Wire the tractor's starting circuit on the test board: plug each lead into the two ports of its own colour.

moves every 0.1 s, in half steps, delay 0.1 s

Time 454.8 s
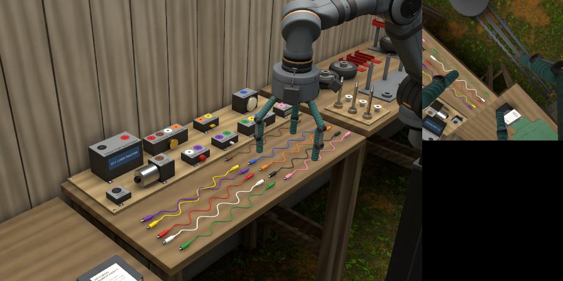C530 R545652502500600501570500429128e599572524

hold
B500500498
B501500493
B503500487
B505500480
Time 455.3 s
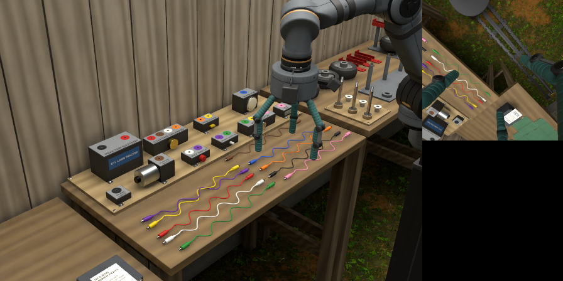C530 R544652504500600501569500428128e599572524

B507500473
B508501466
B509501460
B511501454
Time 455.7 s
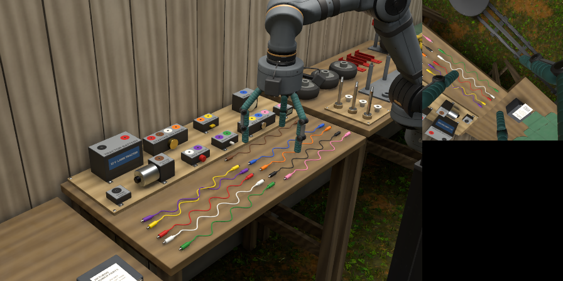C530 R537652514500600501562500422128e594572529

B513502449
B515502444
B516503439
B517505434
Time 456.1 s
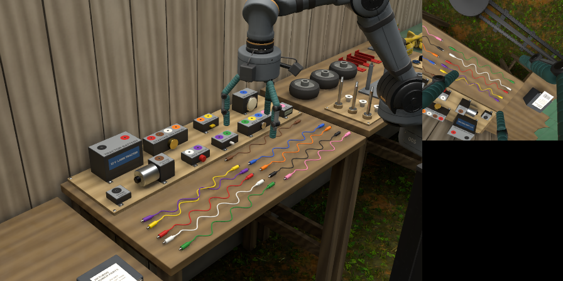C530 R526652533500600500549500413128e586572538

B518506430
B520507427
B521509424
B521511421
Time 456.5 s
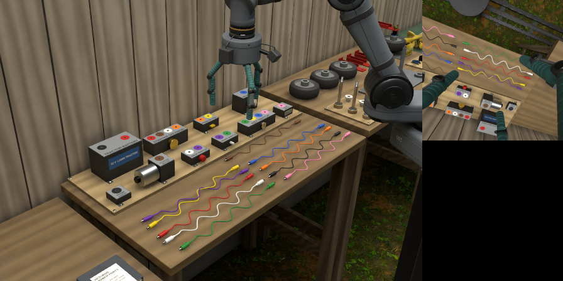C530 R518652559501600500529500404128e577572551

B521512418
B521513418
B520515417
B519517417
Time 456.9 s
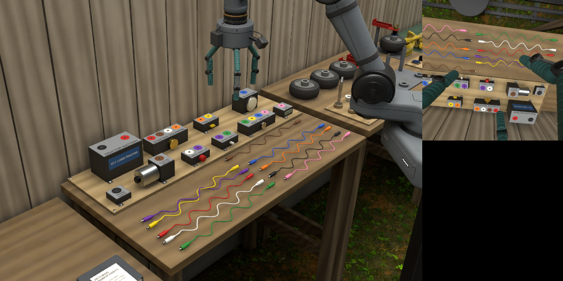C530 R516652588501600500504500400128e571572565

B518518416
B517519417
B515519419
B513520421
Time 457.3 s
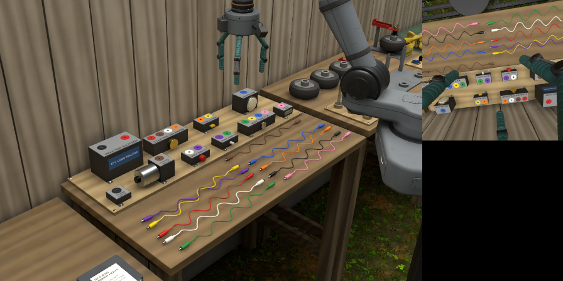C530 R524652614501600500479500402128e571572579

B512519423
B511519425
B508518429
B506517433
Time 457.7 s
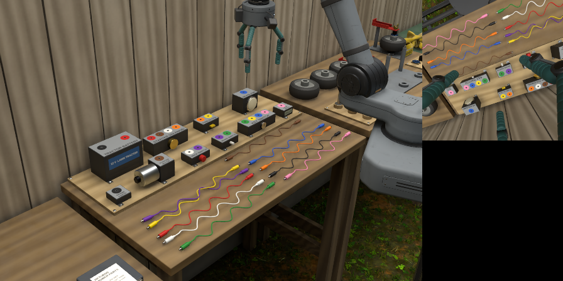C530 R538652634501600500457500410128e576572589

B504516438
B504515442
B504513447
B502511453
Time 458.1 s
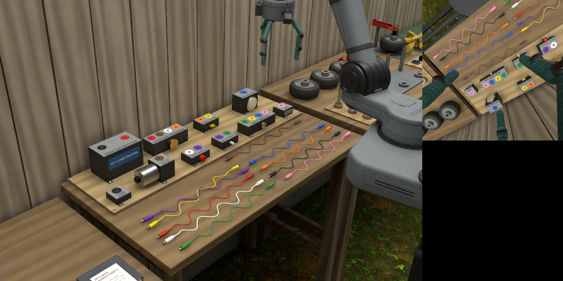C530 R555652647500600500441500419128e583572596

B501509459
B501508465
B500507471
B500505477
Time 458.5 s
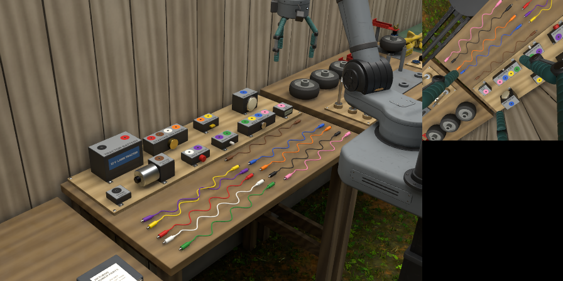C530 R567652653500600500432500427128e590572600

B500503484
B500502492
hold
hold
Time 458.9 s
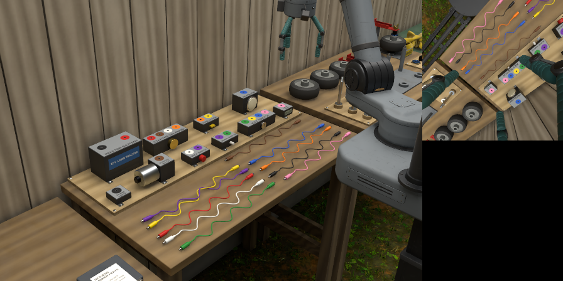C530 R572652655500600500429500430128e592572601

hold
hold
hold
E512501
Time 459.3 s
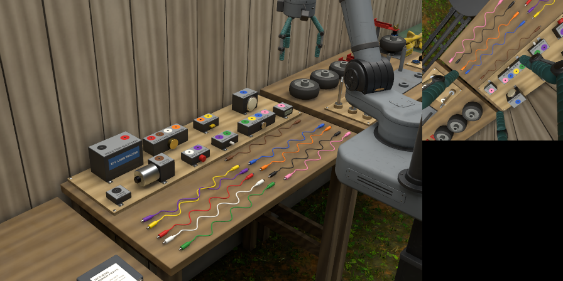C530 R571652655501600500429500430128e592572600

E536502
E568505
E599507
E625508
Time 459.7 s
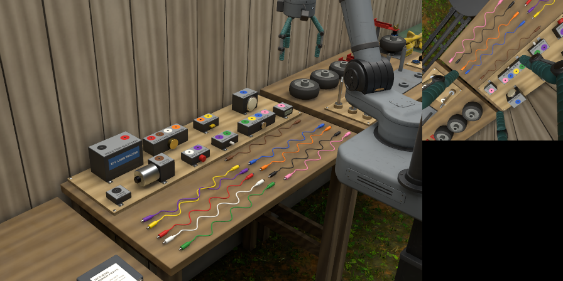C530 R571652655501600500429500430128e592572600

E642509
E647510
E640510
E621508
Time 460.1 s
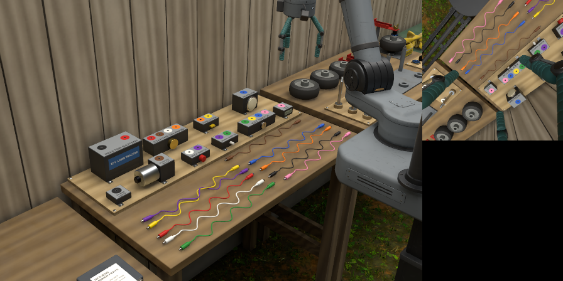C530 R571652655501600500429500430128e592572600

E593506
E558504
hold
hold
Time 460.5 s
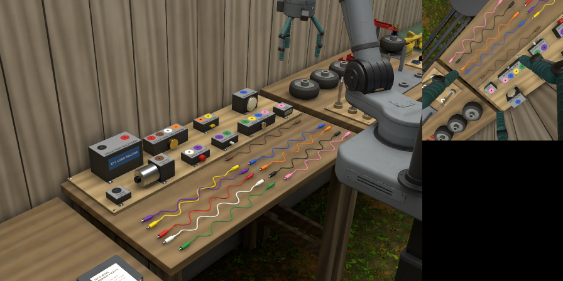C530 R571652655501600500429500430128e592572600

hold
hold
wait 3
R500506500
R500518500e500518500
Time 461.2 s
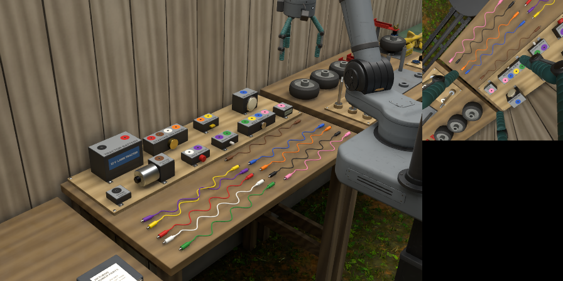C530 R571652655501600500429500430128e592572600

R500532500e500536500
R500544500e500544500
R500554500e500542500
R500548500e500540500
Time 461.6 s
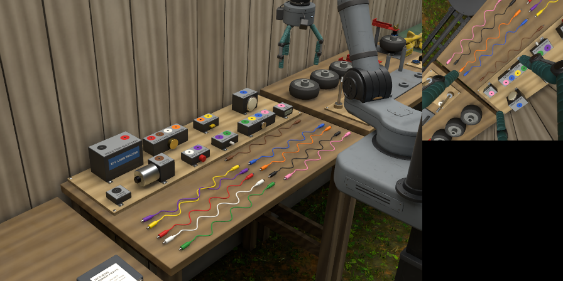C530 R571661655501600500429500430128e592578601

R500540500e500540500
R500540500e500540500
R500540500e500540500
R500538500e500540500
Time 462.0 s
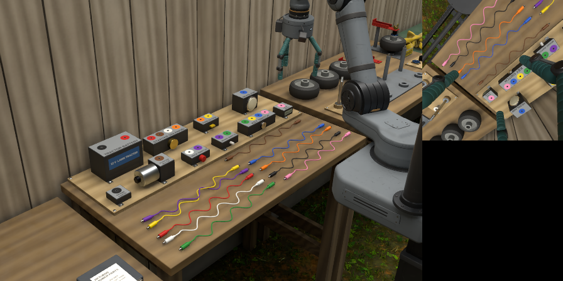C530 R571670655501600500429500430128e592587601

R500540500e500540500
R500538500e500540500
R500536500e500540500
R500528500e501540499
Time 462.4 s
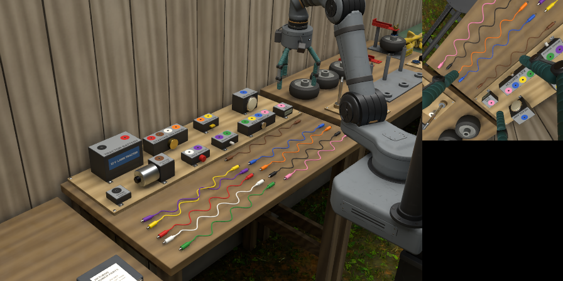C530 R571679655501600500429500430128e592596601

R500516500e501528499
hold
hold
R500502500
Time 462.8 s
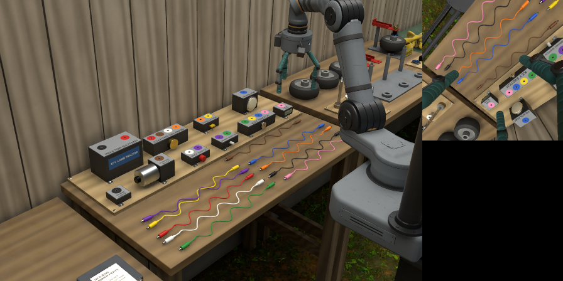C530 R571682655501600500429500430128e592602600

hold
R500502500500500500460
R497506494496508499460
R493514485489520497460
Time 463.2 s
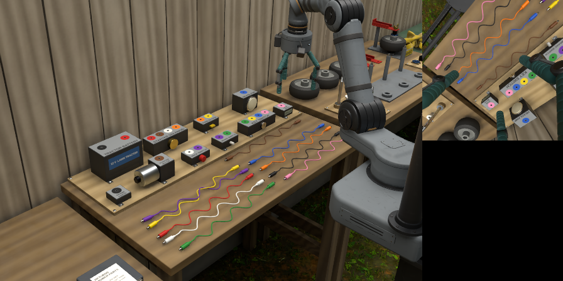C530 R571682655501600499428500430125e592602601

R487522476480532495460
R483530469474540495460
R481534465473546493460
R483532463470548493460
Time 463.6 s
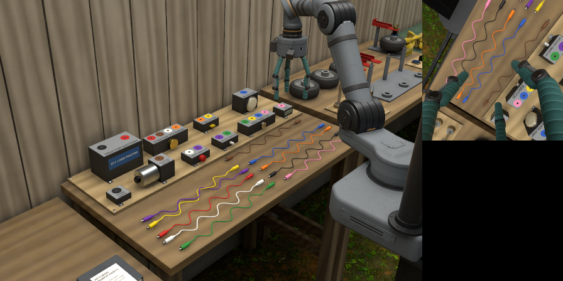C530 R568687649502599483413494452092e589606606

R483532463470548493460
R483534463472550495460
R481532462473548493460
R481532465470548493460
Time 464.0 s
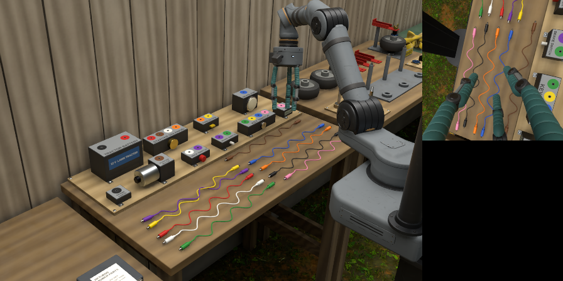C530 R564695641497592462401493490056e586613614

R481532465470548493500
R483532466473548493500
R480532463473548493500
R481532465472548495500
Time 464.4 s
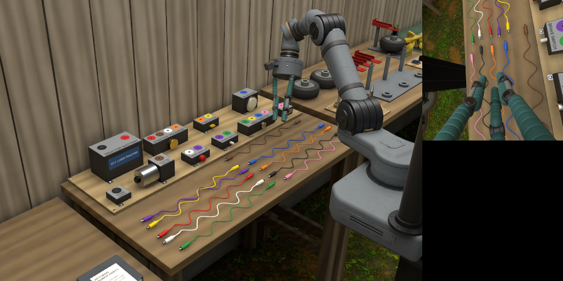C530 R560702633485583446404500527021e587619619

R483532466472548495500
R481532468473548493500
R481534468472550492500
R481534468472548492500
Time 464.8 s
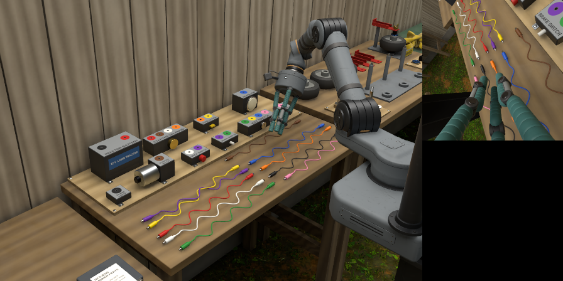C530 R556709625467571438420515559020e589623623

R484534470473548493500
R481534470473548493500
R483532475476544493500
R484528482480536495500
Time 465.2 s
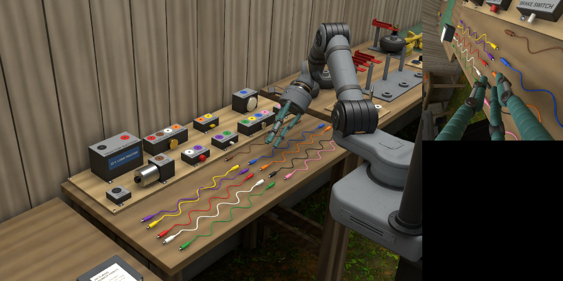C530 R551716618448560439447533578020e593627625

R489526489487524496500
R490524490494512497500
R493516493
R496506496500500500500
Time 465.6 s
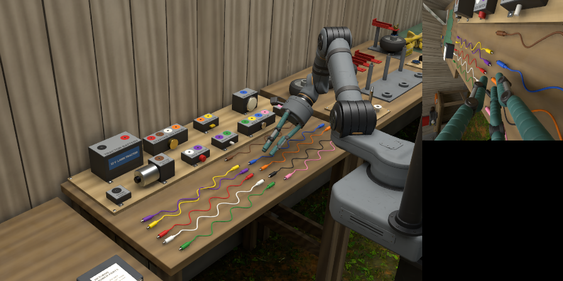C530 R549722615440556443461542582020e595630626

R500500500
hold
hold
R494502500
R484504502
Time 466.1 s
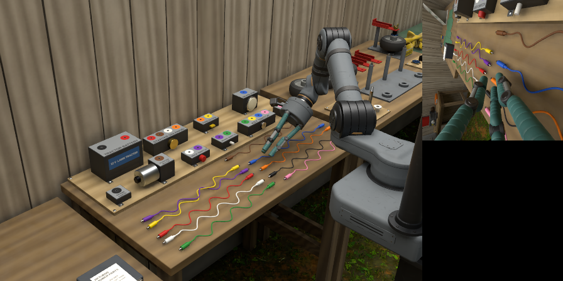C530 R549722615440556443461542582020e595631626

R472506503500502500500
R463508503500504500500
R465514502500504500500
R472518500
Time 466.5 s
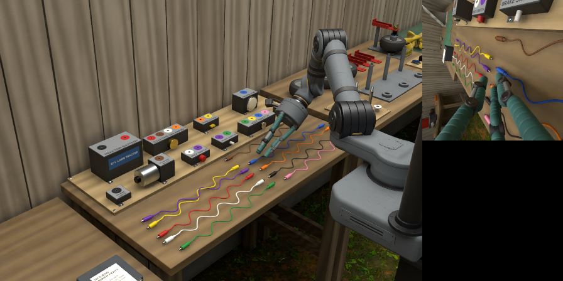C530 R543723616439556444462542583021e591632626

R484520502
R496518499500502500500
R499514499
R499510499
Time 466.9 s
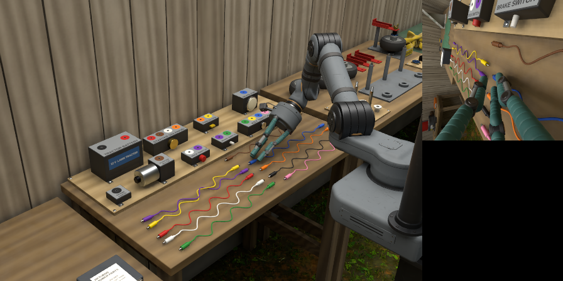C530 R539727616439556444463542583020e588636626

hold
R500502500
hold
hold
hold
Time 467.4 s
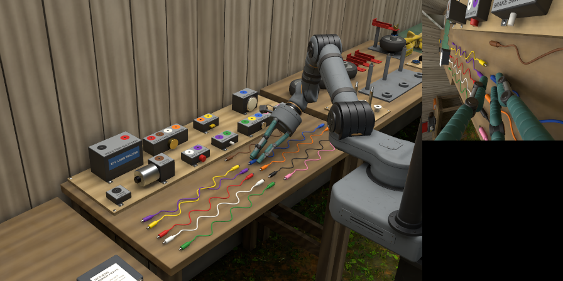C530 R539729616438556445463542583020e588637627

R500502500
R500506500
R500506500
R500500500
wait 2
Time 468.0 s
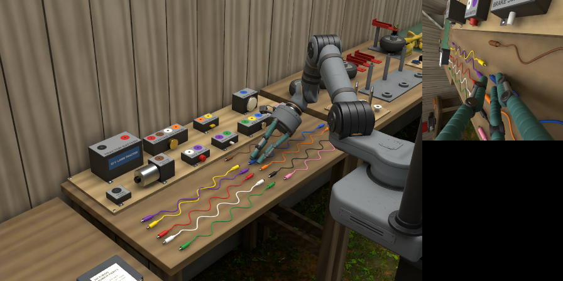C530 R539729616438556444463542583020e588637627

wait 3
R501500501
R501498504
R503500506
R503502506501500501500
R503508503
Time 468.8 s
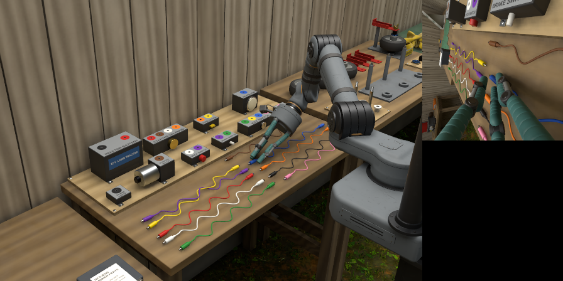C530 R539729616438556445463542583020e588637627

R503512503
hold
R500512503501500499490
R500512503503500497490
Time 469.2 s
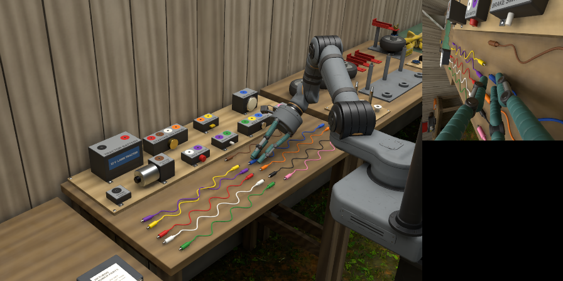C530 R540729616438555444463541583020e589638628

R500512503503500497490
R499510504501500499484
hold
hold
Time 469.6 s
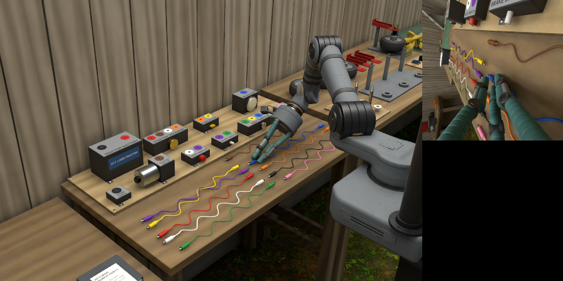C530 R540730616438555444463542583014e589638628

hold
hold
R499508504504500499510
R499506504504500499507
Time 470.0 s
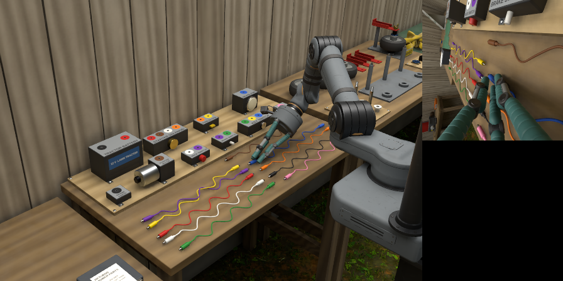C530 R540730616438555444463542583014e589639628

R501504507
R504502507
R504506507
R503510506
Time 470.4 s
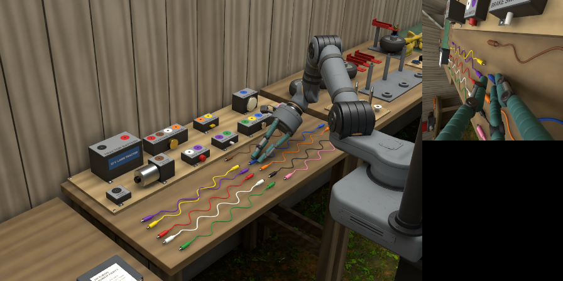C530 R540730617438556444463541583020e589638628

R503510506501500499490
R503510506501500499490
R503510506501500499491
R500508506503502500489
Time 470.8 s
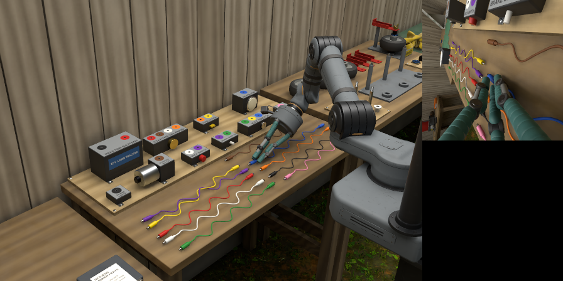C530 R540730616438555444462542583011e589639628

hold
hold
hold
hold
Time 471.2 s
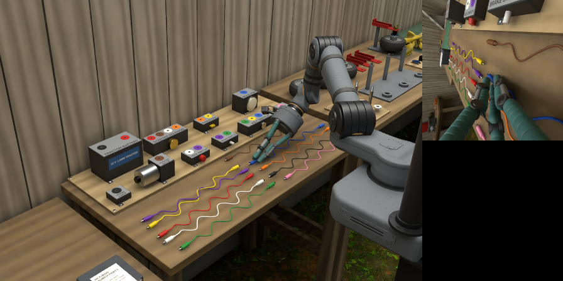C530 R540730617438555444463542583009e590639628

R499496504
R499484504504498499500
R499468501508494500500
R497460503517486500500
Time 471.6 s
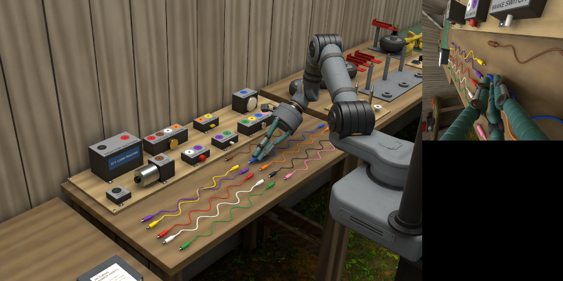C530 R540728617439557445462540583009e589637627

R499452516528478500500
R500448528537470502500
R503454542542466502500
R508464552544466501500
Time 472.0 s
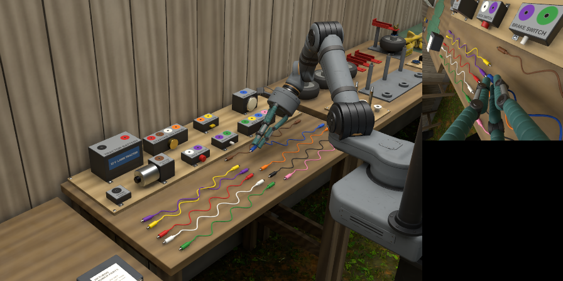C530 R540717622448569450447519582009e586625620

R508474558544466501500
R509480559545466502500
R509484556545466502500
R509484556545466502500
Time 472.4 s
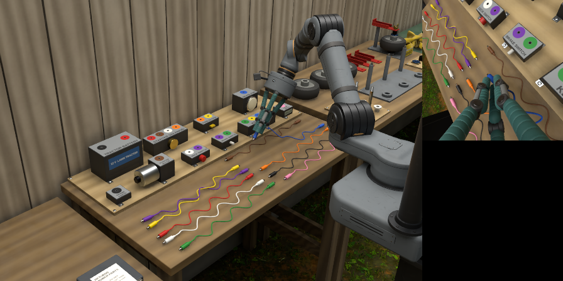C530 R542712635458583464427493568009e584618614

R510486555545464502500
R510486555547466501500
R512486554547466501500
R513488552547466501500
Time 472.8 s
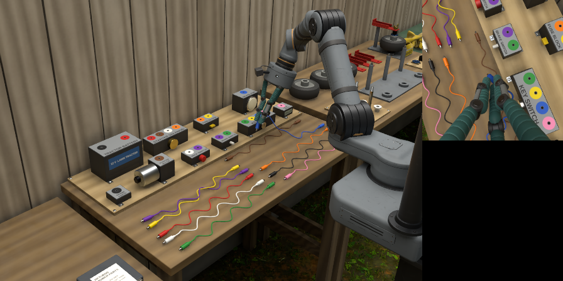C530 R545708647464592484412473539009e584613609

R515490551545466502500
R515490551544466501500
R516490552547466501500
R516492549547468501500
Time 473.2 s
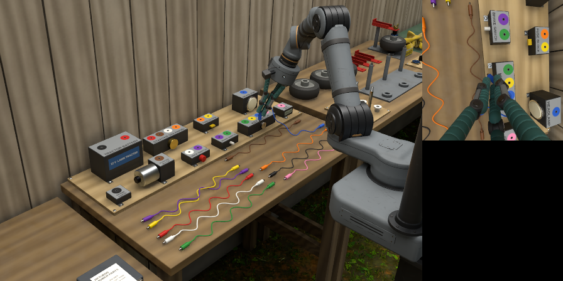C530 R548706658464593506407464504009e585608604

R516494549545468502500
R515496548544466501500
R512498545541468501500
R507502538534476500500
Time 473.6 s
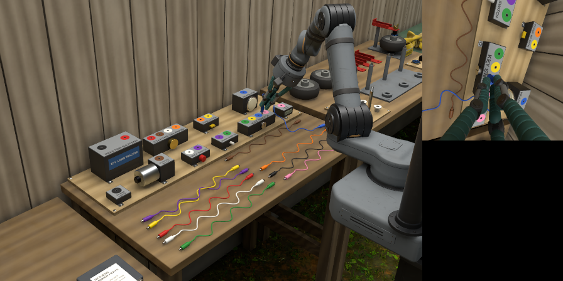C530 R551705669458587527411467469009e588606601

R500506534521484501500
R493508533511492500500
R488512527
R485510519
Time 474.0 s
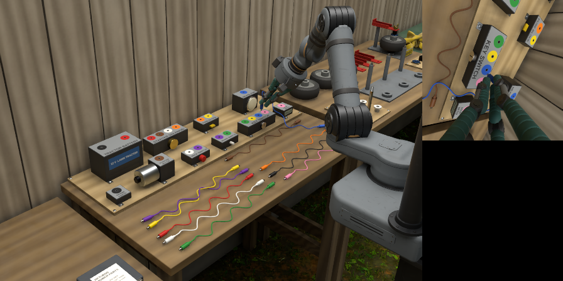C530 R551707676455582535415472455009e589609604

R490506507
hold
hold
hold
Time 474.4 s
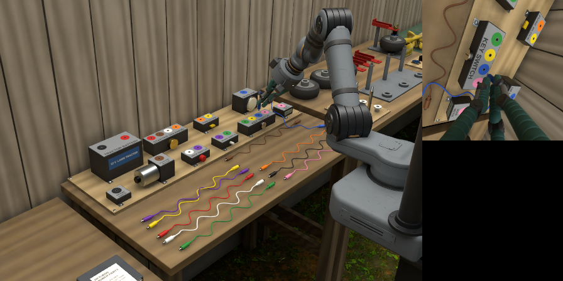C530 R549708678455582535415472455009e588610606

R499508496
R498516490499500499500
R499516493
R499512499
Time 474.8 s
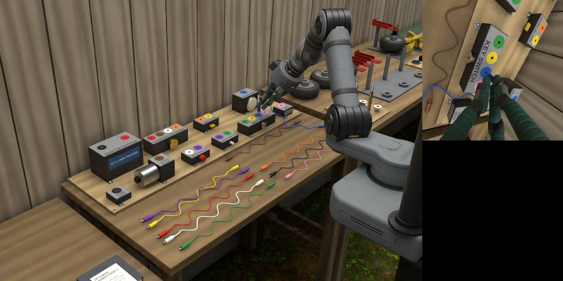C530 R549710676455583534415473456009e587611606

R501510501
R501510501
R500510500497500500500
R500510500
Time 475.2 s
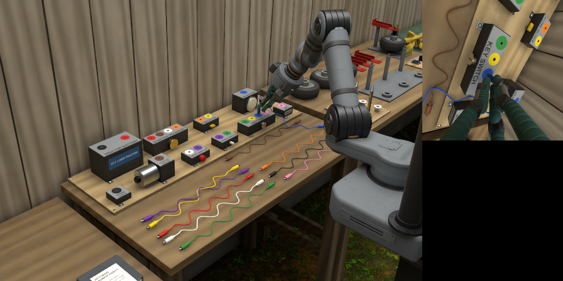C530 R549712677455583534415472456009e587612607

R500514500
R500516500
hold
R500514500
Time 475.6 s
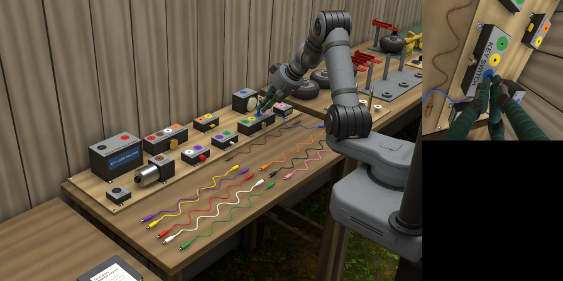C530 R549713677455582534415472456009e587613608

hold
hold
R500520500497500497500
R500526500
R499530499
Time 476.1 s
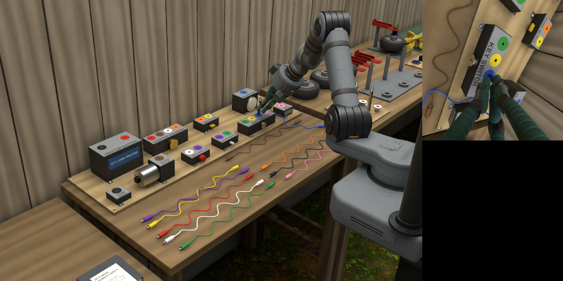C530 R549714677455583534415472456009e587613608

R500532497496500496500
R500534497
R501532499
R501522499496500496500
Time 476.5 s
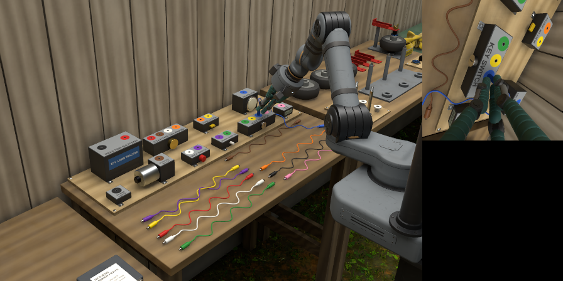C530 R549714677455582535415472455009e587614608

R500510500
R500504500
R499498501499500499500
R499496501
